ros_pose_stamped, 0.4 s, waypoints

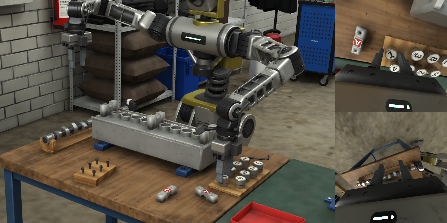R 389 -350 227, 0 0 -100, -100 0 0, 40. L 482 439 43, 0 -1 -100, -99 -13 0, 41. Base. Camera 1742 1293 738, -72 -62 -31, -66 75 4
right_pose: {position: {x: 0.3894, y: -0.3499, z: 0.2271}, orientation: {x: -0.707, y: 0.707, z: 0.001, w: 0.000}}
right_gripper: {position: 0.0400}
left_pose: {position: {x: 0.4822, y: 0.4392, z: 0.0430}, orientation: {x: 0.753, y: -0.658, z: 0.001, w: 0.003}}
left_gripper: {position: 0.0413}
base: {forward: 0.0000, left: 0.0000, turn_left: 0.000}

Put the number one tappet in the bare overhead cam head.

right_pose: {position: {x: 0.3894, y: -0.3498, z: 0.2270}, orientation: {x: -0.707, y: 0.707, z: 0.001, w: 0.000}}
left_pose: {position: {x: 0.4822, y: 0.4393, z: 0.0432}, orientation: {x: 0.755, y: -0.656, z: 0.002, w: 0.001}}
left_gripper: {position: 0.0263}
base: {forward: 0.0005, left: 0.0001, turn_left: 0.001}
